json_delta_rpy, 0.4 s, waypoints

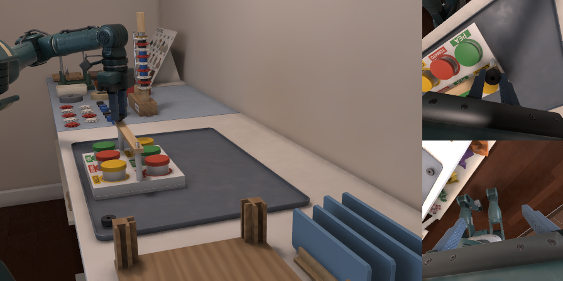R 269 -174 296, -1 0 -100, 0 -100 0, 110. L 260 462 135, 0 0 -100, 14 99 0, 27. Base. Camera 860 -733 448, -26 92 -29, 96 27 -2

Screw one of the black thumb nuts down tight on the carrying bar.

{"right": {"position": {"x": -0.5, "y": -0.1, "z": 0.2}, "rotation": {"roll": -0.1, "pitch": -0.4, "yaw": 0.0}}, "left": {"position": {"x": -0.7, "y": -0.4, "z": 1.0}, "rotation": {"roll": 0.0, "pitch": 0.0, "yaw": -2.3}, "grip": 0.19}, "base": {"forward": 0.5, "left": 0.3, "turn_left": 0.0}}
